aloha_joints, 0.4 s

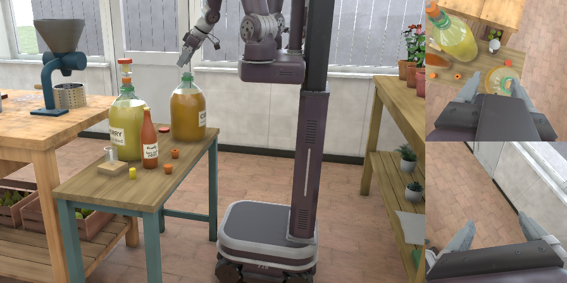R joints 120 7 52 102 96 44 -10, 15 -577 305, 45 -60 -66, -43 -80 42, 94. L joints -35 18 2 140 71 -20 -36, 390 44 348, 53 2 -85, 6 -100 1, 68. Torso joints 708. Base. Camera -125 1517 563, 24 -91 -34, -97 -25 0
[-0.611, 0.311, 0.036, 2.449, 1.242, -0.348, -0.625, 0.73, 2.091, 0.129, 0.910, 1.786, 1.678, 0.767, -0.175, 1.00, 0.708, 0.000, 0.000, 0.000]

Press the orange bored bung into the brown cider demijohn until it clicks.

[-0.225, 0.186, 0.443, 2.410, 0.200, -0.479, -0.025, 0.73, 2.089, 0.130, 0.910, 1.785, 1.681, 0.765, -0.175, 1.00, 0.708, 0.000, 0.000, 0.000]
